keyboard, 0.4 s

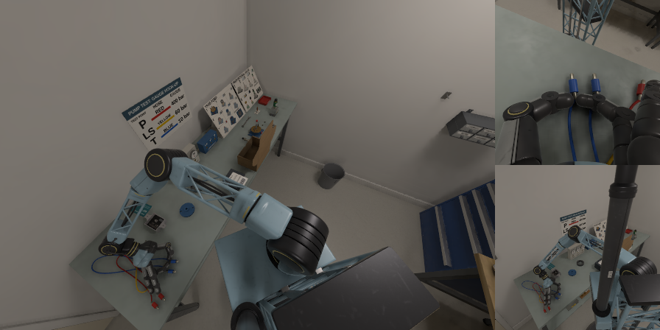R -401 979 108, 66 72 -20, -17 -12 -98, 3, tips 0 -18 156, 30 119 162, 0 8 160, -30 123 158. Base. Camera 987, 0 80 60, 100 0 0

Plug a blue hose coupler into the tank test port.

> d3 r41 w13 q2 x3 thumb 0 2 -1 index 0 -1 1 middle 0 -2 0 ring 0 -3 2
